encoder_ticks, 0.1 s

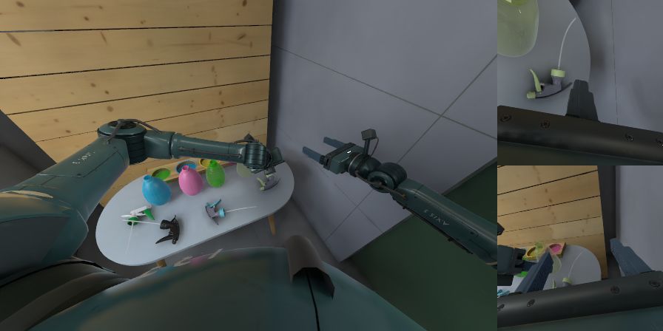R joints 48 47 -64 99 -117 10 0, 585 -89 226, 67 71 -20, 72 -69 0, 90. L joints 74 29 -97 99 32 -58 -63, 559 47 127, 65 -21 -74, 29 -83 48, 0. Torso joints 63. Base. Camera 107 21 582, 67 18 -72, 26 -97 0
2599,2577,1324,3177,711,2164,2046,90,2887,2380,946,3176,2416,1391,1326,0,63,0,0,2048

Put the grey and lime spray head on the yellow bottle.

2597,2581,1321,3178,714,2159,2044,90,2890,2372,943,3168,2421,1382,1322,0,63,0,0,2048
